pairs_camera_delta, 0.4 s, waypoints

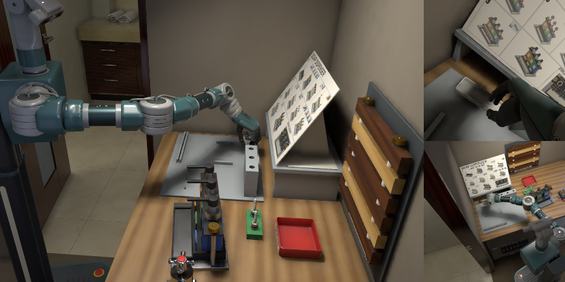R 135 7 1453, -2 88 47, 100 5 -5, 15, tips 15 32 125, 24 62 126, 6 62 126, -10 40 66, -22 39 60. Base. Camera 750, 2 -88 -47

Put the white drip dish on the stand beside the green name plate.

position x=+0 y=+31 z=+16 grip=-13 thumb thumb_x=+0 thumb_y=+8 thumb_z=+0 index index_x=+0 index_y=-7 index_z=+0 middle middle_x=+0 middle_y=-8 middle_z=+0 ring ring_x=-1 ring_y=+0 ring_z=-1 little little_x=+0 little_y=-1 little_z=+0 | base forward=+0 left=+0 turn_left=+0.0
